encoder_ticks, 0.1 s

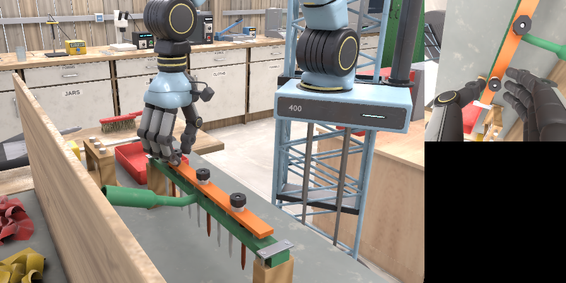R joints 26 20 -2 122 1 37 -13, 530 -246 177, 1 0 -100, 96 -27 1, 38, tips 0 -32 176, 30 29 178, 0 30 178, -30 30 178. Torso joints 522. Camera 1210 144 495, -85 -38 -36, -40 92 -1
2340,2281,2022,3440,2063,2468,1900,38,0,-32,176,30,29,178,0,30,178,-30,30,178,522

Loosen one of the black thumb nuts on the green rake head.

2284,2283,1957,3439,2099,2469,2135,38,0,-31,176,30,29,177,0,29,178,-30,30,179,522
